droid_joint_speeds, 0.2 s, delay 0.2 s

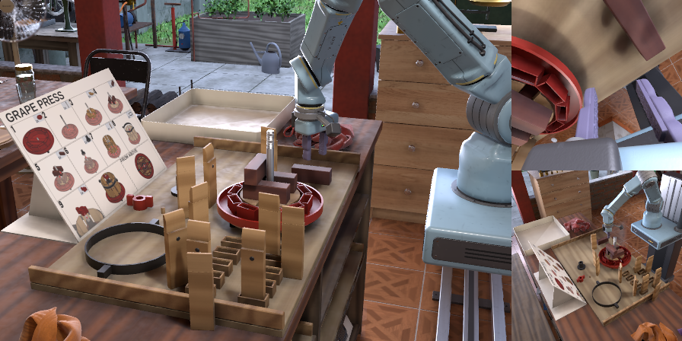R joints -35 42 -51 126 44 45 -38, 462 -26 114, 0 0 -100, -51 -86 0, 42. Torso joints 583. Base. Camera 167 1302 621, 28 -88 -37, -95 -30 0

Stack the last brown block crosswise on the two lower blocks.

[0.60, -0.18, 0.56, 0.27, 0.57, -0.65, -1.18, 0.41, 0.000, 0.000, 0.000, 0.00]
